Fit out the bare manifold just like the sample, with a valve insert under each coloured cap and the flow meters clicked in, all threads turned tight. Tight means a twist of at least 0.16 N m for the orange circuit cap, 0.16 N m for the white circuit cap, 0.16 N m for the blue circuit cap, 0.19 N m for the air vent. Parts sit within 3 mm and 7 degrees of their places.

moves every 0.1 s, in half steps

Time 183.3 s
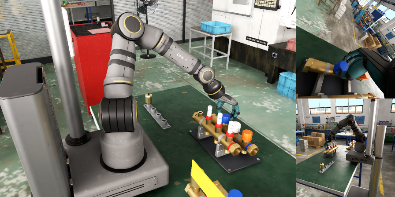C527 R573630453498600501599502484027t514518604i520558605m505557605e481542445

R497500499497644497500t499523493m500487495
R497500499497648499500
R497500499496650500500
R497502499496652501500
R497502497496644501500
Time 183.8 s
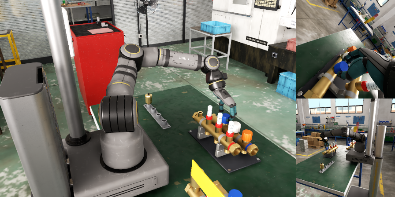C527 R573630454500600502536501407027t512518604i520557605m505557605e484570461

R495502498496626501500
R495502498498598501500
R497500499499560503500
R497500499
hold
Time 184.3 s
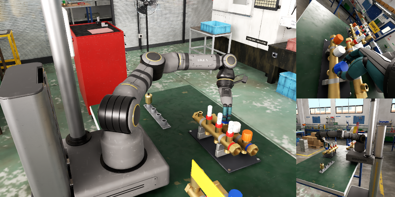C527 R572630454501600500473500404027t511517604i520557605m505557605e501576458

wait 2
Rt501515497i499493498m500492497
Rt500503500i500499500m500499500
Rt500499500i500501500m500501500
R497502499500496500500t500499500i500502500m500502500
R499500498500472500500t500499500i500502500m500502500
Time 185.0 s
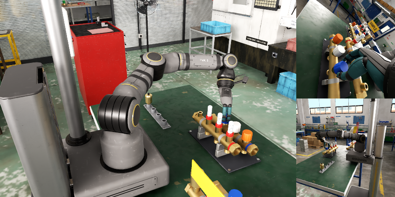C527 R572630454500600500473500404031t512515604i521559605m505558605e502576458

R501500497500442500500t500498500i500503500m500503500
R502498499500406500500t500494500i500508500m500508500e410478523
R502496499498378501500m500508500
R501496497498362501500t501497500
R501496497497354499500t501500500
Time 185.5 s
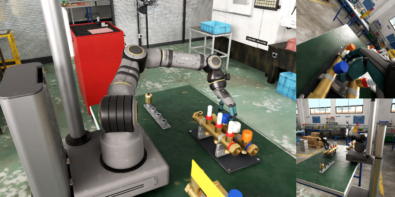C527 R572630454499600501545501411044t512510604i521567605m505566605e485570461

R501498497499352498500
R501502497499352498500m501502500
R500504496500354500500t500501500
R499504496500360500500
R500498500501386497500
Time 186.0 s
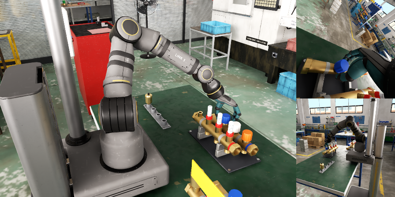C527 R572631453497600499600503493044t513511604i521567605m506568605e481543446

R501492504502414495500
R502490506503436497500e560450392
R503492503502446499500e554468405
R504494500502450499500e551478408
R504494499502452499500
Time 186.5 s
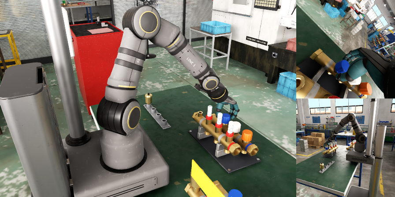C527 R572631454499600499593501538044t513511604i521567605m506568605e494531422

R502494499502450499500
R502494499502450499500
R503494501502448499500
R503494501502448499500
R503496501503446501500
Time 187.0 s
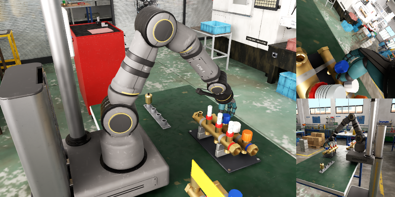C527 R572630454500600499573500568044t513511604i521567605m506568605e504531406

R501496502503434501500
R501498502503406501500
R501498502502378499500
R502498499502362499500
R501500497500356500500
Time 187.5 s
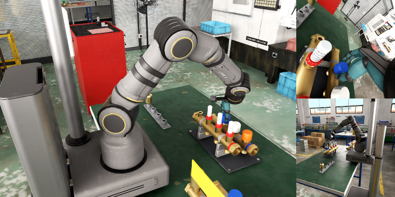C527 R572629455501600500507500600044t513511604i520567605m506568605e515537397

R499502496501354502500
R499504496499354503500
R499504496498354501500
R500504496498354501500
R499502496498354501500
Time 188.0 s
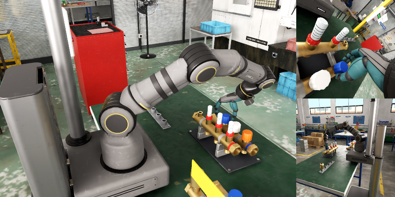C527 R572629454501600502417500555044t513511604i520567605m506568605e531555402

R499502496496362501500
R497502497496380500500
R497502499496410500500
R497500499497446499500
hold
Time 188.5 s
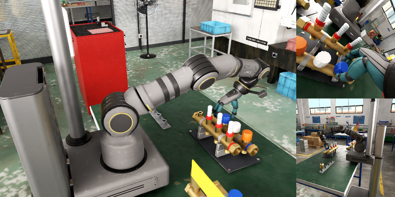C527 R572630454500600501401500489044t513511604i520567605m506568605e535567415

hold
R500500500498498501500
hold
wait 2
Rt500502500i499498500m500498500
Rt500505500i499495500m500495500
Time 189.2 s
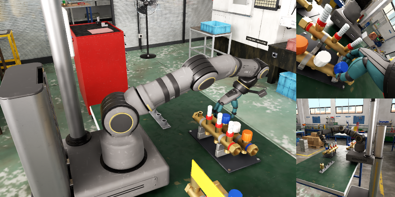C527 R572630454500600500401500487043t513511605i520567605m506567605e535568417

Rt500505500i500495500
R501500497500502500500t500505500i500495500m500495500
Rt500501500i500495500m500495500
Rt500499500i500495500m500495500
R500498500i500495500m500495500
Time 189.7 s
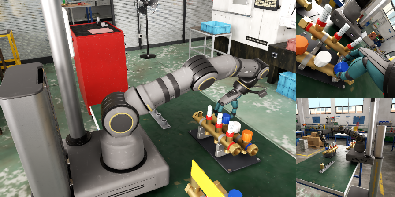C527 R572630454500600500401500488032t512515605i520559605m506560605e535568416

R500498500500506500500i500495500m500495500
R500498500500528500500t501506499i500498499m500498499
R502500499500558500500t501516497i499494498m499495498
R502500499502594499500t502524494i498490497m499491496
R502498499502620499500t503524494i498489497m499489496e480432428
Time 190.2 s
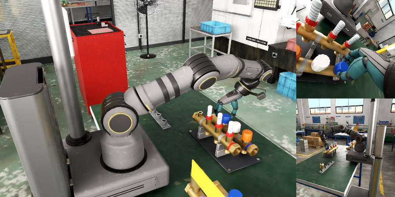C527 R572630454500600500401500515028t512517604i520558605m505558605e535564412

R500498500500636500500t503524493i498487496m500488495
R501498502500644500500m500488496
R503498501501646502500
R502498499501648502500
R504498499500646500500
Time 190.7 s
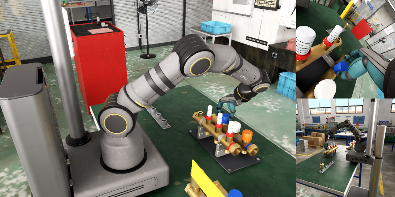C527 R572630454500600500459500591027t512517604i520557605m505557605e525547398

R503498497500646500500
R503498497500646500500
R502500495500640500500
R502498495499616498500
R500500496499588498500
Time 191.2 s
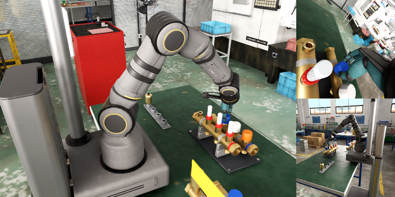C527 R573630454499600500555501583027t512517604i520557605m505557605e509533400

R500500496499568498500
R500500496499558498500
R500500496500556500500
R501500497500554500500
R499500498498552501500
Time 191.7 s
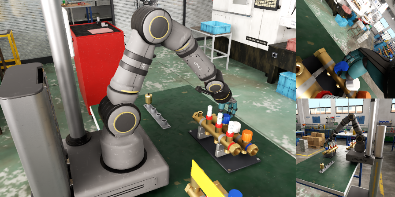C527 R573630454499600501587500550027t513518604i520558605m505557605e500530412

R499500498497550499500e449508587
R499500498497548499500
R500500496497548499500
R500500496498556501500
R500502494496584501500
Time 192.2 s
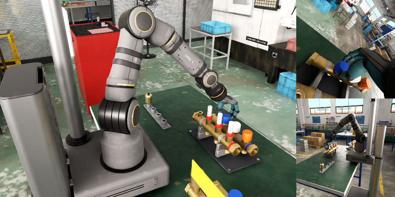C527 R573630454499600501599501515027t513518604i520558605m506557605e490533430

R500500496496612500500
R499496498495632498500t500523494
R500496500495640498500
R500498500495644498500
R497498499496644500500t499524493m499490496
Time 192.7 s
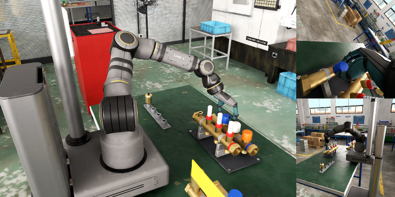C527 R573630453499600502574502432027t513516605i520557605m505556605e478559457

R497498499496644500500
R495498498496640501500
R495498498496624501500
R496498500496600501500
R496498500497564503500t504525493i499489497
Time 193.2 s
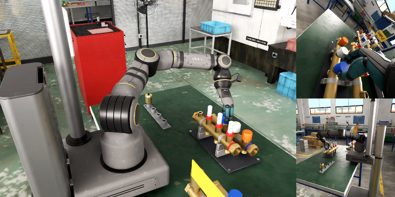C527 R573630453501600501488501401027t510517604i520556605m505556605e497573459

R497498499499532503500t504521495i499490498m500491497
Rt503517496i499492498m500493497
hold
Rt502519495m500492497
Rt502520495i498490497m500491497
Rt501510499i499495499m500496499
Rt500499500i501500500m499500500
Rt500499500i500501500m500501500
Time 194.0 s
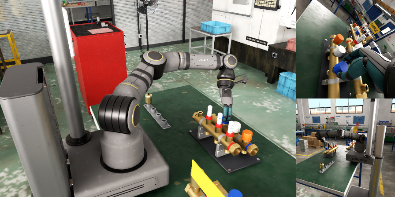C527 R572630453500600500475500403030t511515605i521558605m505558605e502575458

R499500498500502500500t500499500i500502500m500502500
R500500500500484500500t500499500i500502500m500502500
R502500499500456500500t500497500i500503500m500503500
R502498499500420500500t500494500i500508500m500508500e422478521
R501498497500388500500t501496500
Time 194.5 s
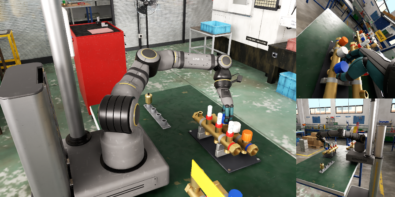C527 R573630454500600500502500400040t511511605i521564605m505564605e496573459

R501496497500368500500t501499500
R501496497499358498500
R501498497499356498500m500501500
R501500497499356498500m501503500
R501502497500356500500m501504500
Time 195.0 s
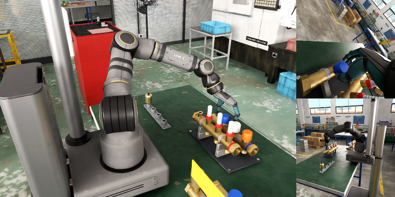C527 R573630454499600500586501448043t512511605i520567605m505567605e478557456

R499506498500356500500m501502500
R500502500501374497500
R501494502502402495500m500499500
R501490504503428497500
R503490503501442497500
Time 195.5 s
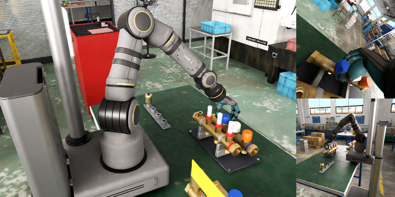C527 R572631454499600499597501522044t512511605i520567605m506568605e490533430

R504492500502448499500e553478407
R504492500502450499500
R502494499503450501500
R502494499502448499500
R504494500502446499500e543504425
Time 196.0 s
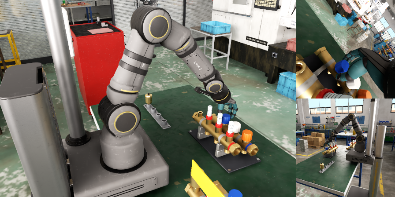C527 R572631453500600499583501556044t512511605i520567605m506567605e501530411

R503494501503446501500
R503494503503444501500
R501496502503426501500
R503498501503400501500
R503498501503374501500e571546463
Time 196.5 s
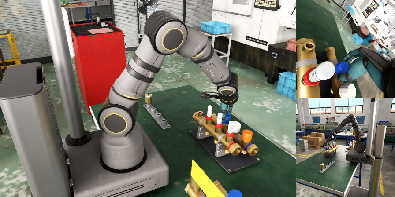C527 R572630454500600499543501590044t512511605i520567605m506567605e509533400

R502500499502362499500
R499500498502356499500
R499502496500356500500
R498502494498356501500
R500504494498356501500
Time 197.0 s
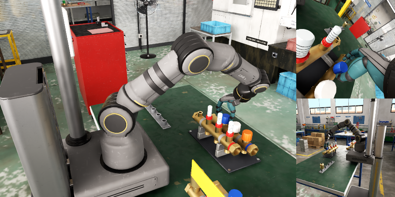C527 R572629454501600501445500584044t512511605i520567605m506567605e526547399

R500504496498356501500
R499504496496356501500
R499502496496366501500
R497502499496384500500
R497500499496418500500
